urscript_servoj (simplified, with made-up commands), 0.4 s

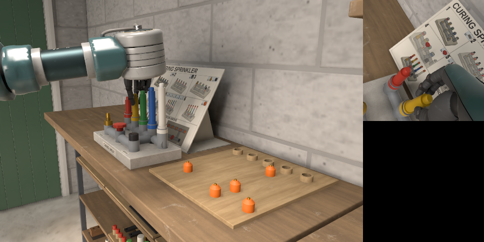R joints 22 97 -16 98 -110 68 -130, 477 -552 153, 2 0 -100, 76 -65 1, 14, tips 14 31 124, 24 60 125, 5 60 125, -10 43 56, -22 41 51. Torso joints 627. Base. Camera -563 -398 322, 93 -29 -23, -30 -95 0
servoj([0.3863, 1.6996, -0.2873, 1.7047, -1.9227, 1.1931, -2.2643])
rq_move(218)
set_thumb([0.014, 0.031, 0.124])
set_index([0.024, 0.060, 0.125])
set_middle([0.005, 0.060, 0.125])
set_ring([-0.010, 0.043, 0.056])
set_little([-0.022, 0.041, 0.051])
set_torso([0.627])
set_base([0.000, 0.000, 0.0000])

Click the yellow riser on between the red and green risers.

servoj([0.3858, 1.6988, -0.2859, 1.7035, -1.9246, 1.1943, -2.2648])
rq_move(201)
set_thumb([0.014, 0.029, 0.124])
set_index([0.023, 0.063, 0.125])
set_middle([0.005, 0.064, 0.125])
set_ring([-0.010, 0.043, 0.055])
set_little([-0.022, 0.041, 0.052])
